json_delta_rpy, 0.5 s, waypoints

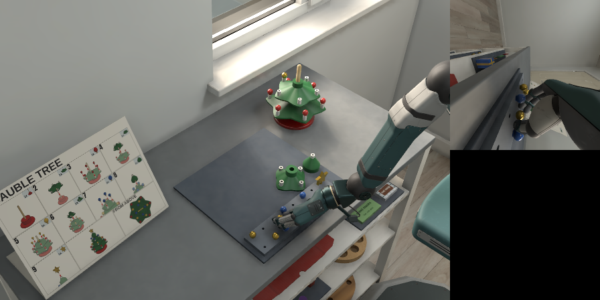R 415 401 36, 73 13 -67, 0 98 19, 23, tips 14 28 124, 24 66 126, 7 66 125. Camera -146 1190 1195, 52 -52 -68, -71 -71 0

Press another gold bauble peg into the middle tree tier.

{"arm": {"position": {"x": 0.0, "y": 0.3, "z": -0.8}, "rotation": {"roll": 0.0, "pitch": 0.1, "yaw": 0.0}, "grip": 0.15, "thumb": {"thumb_x": 1.8, "thumb_y": 4.2, "thumb_z": 0.3}, "index": {"index_x": 0.0, "index_y": -6.0, "index_z": 0.0}, "middle": {"middle_x": 0.0, "middle_y": -5.0, "middle_z": 0.0}}}
